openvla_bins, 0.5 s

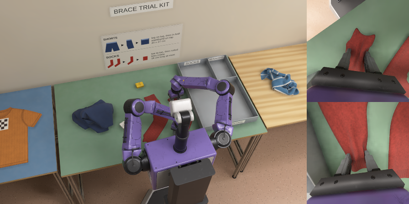R 148 -2 2200, -1 60 80, -91 32 -25, 42. L 159 213 2039, -1 60 80, -90 -35 25, 42. Base. Camera 1770, 1 -60 -80

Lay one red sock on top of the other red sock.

128 128 128 129 128 128 85 128 128 128 128 129 127 85 128 128 128
